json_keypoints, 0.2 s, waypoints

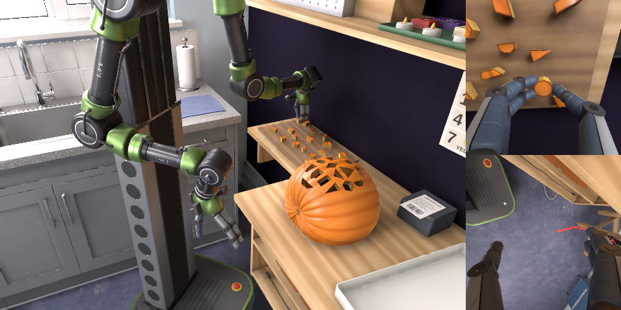R 258 -202 67, 30 -6 -95, 94 -14 31, 126, tips 0 -75 146, 12 74 147, -12 74 147. L 239 648 75, 1 0 -100, -66 76 -1, 20, tips 0 20 145, 12 -17 146, -12 -16 147. Base. Camera 626 -830 778, -39 76 -52, 90 45 -1
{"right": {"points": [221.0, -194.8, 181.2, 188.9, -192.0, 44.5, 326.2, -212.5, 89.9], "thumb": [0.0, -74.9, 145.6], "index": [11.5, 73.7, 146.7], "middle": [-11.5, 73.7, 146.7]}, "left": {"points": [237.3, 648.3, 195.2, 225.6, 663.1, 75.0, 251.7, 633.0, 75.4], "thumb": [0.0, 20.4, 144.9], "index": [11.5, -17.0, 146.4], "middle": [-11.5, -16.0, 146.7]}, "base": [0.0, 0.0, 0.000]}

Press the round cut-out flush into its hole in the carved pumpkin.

{"right": {"points": [219.5, -197.2, 180.5, 189.2, -192.9, 43.4, 325.9, -213.9, 90.4], "index": [11.5, 73.6, 146.8], "middle": [-11.5, 73.6, 146.7]}, "left": {"points": [270.5, 544.6, 229.2, 273.4, 555.2, 109.1, 286.8, 534.1, 110.2], "thumb": [0.0, 12.4, 142.9], "index": [11.5, -11.0, 144.4], "middle": [-11.5, -9.7, 144.6]}, "base": [-0.1, -0.1, 0.000]}
